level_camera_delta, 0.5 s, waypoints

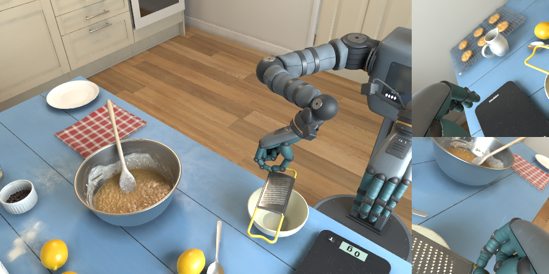R 151 695 686, -6 97 -23, -93 3 36, 0, tips 18 38 107, 19 53 109, 6 45 63, -10 43 57, -22 41 52. L 319 568 498, 0 100 0, 67 0 75, 96, tips 15 12 123, 21 -106 124, 4 -106 125, -13 -107 122, -28 -104 102. Camera 788, -2 64 77, 100 3 0

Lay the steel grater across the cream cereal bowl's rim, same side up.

R508528500499496498501t504523483i506478480m500500500r500500500l500500500 L500501500500500500500
